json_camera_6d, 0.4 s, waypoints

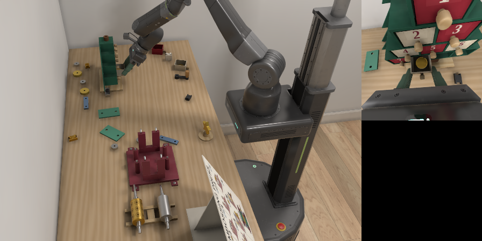R -260 -238 1774, -62 64 46, -14 -66 74, 49. Base. Camera 1097, 2 -74 -67
{"arm": {"position": [-0.260, -0.238, 1.774], "rotation": [-0.773, -0.395, -0.496, -0.135, -0.662, 0.738], "gripper": 0.049}, "base": [0.000, 0.000, 0.000]}

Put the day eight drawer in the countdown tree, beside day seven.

{"arm": {"position": [-0.279, -0.240, 1.771], "rotation": [-0.797, -0.345, -0.496, -0.169, -0.660, 0.732], "gripper": 0.046}, "base": [0.000, 0.000, 0.000]}
